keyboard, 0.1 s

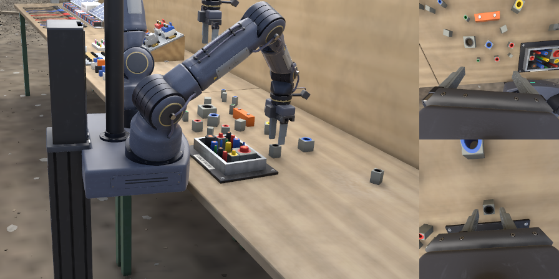R 250 618 1679, 0 100 0, 42 0 -91, 47. L 18 371 1958, 0 100 0, 27 0 -96, 110. Base. Camera 1534, 2 35 94, 100 -5 0

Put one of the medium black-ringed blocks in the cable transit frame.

R> a1 f10 w1
